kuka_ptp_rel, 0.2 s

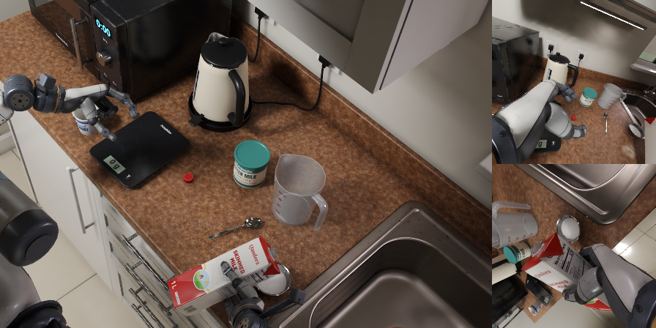R joints 7 46 -3 107 79 -71 108, 450 -168 122, 26 95 -17, 32 -25 -92, 61, tips 13 11 124, 21 86 125, 4 87 126, -13 89 122, -27 88 110. L joints 0 51 17 121 74 -57 50, 460 223 240, 28 -77 -57, -95 -29 -9, 60, tips 15 -9 124, 24 -82 126, 6 -85 125, -10 -40 66, -21 -39 59. Torso joints 678. Camera 4 -556 1248, 46 41 -79, 74 -67 8

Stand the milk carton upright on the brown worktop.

R: PTP_REL {A1 -2.04, A2 -0.12, A3 1.02, A4 5.12, A5 -4.60, A6 4.21, A7 -1.24}
R: GRIP(46.4)
L: PTP_REL {A1 2.13, A2 0.85, A3 -2.74, A4 -0.98, A5 -0.76, A6 0.14, A7 -1.17}
L: GRIP(44.2)
L: SET_thumb({thumb_x -0.1, thumb_y -7.1, thumb_z -0.9})
L: SET_index({index_x -0.3, index_y 0.6, index_z -1.0})
L: SET_middle({middle_x 0.0, middle_y 1.1, middle_z -1.0})
L: SET_ring({ring_x 0.1, ring_y 0.3, ring_z -1.0})
